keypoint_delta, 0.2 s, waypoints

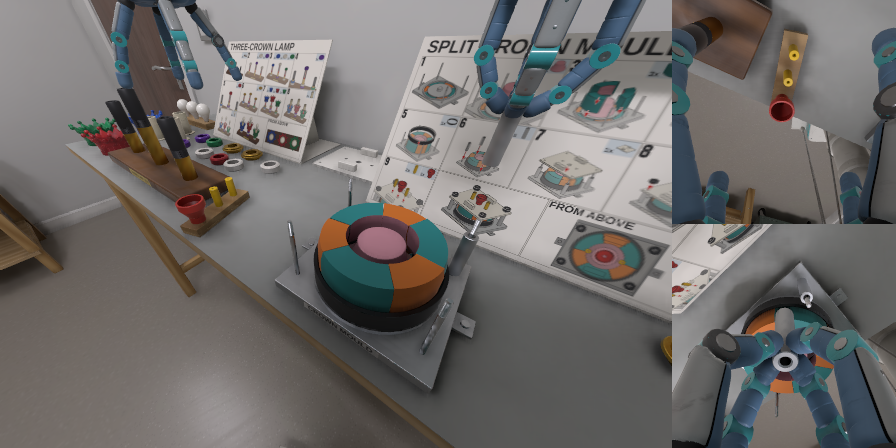R 164 38 228, 1 100 0, -54 0 -84, 9, tips 0 -10 122, 11 0 122, 0 12 122, -11 0 122. L -222 33 395, 1 100 0, 80 0 60, 126, tips 0 73 123, 73 0 123, 0 -72 124, -73 0 123. Base. Head 11 38. Camera 251, 0 62 78, 100 0 0

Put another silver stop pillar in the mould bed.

R412517550495500495504500510t500520486i471500478m501473481r527500479 L500499499496500498503500503t500500500i499500500m500499500r500500500 B501500500 E498500
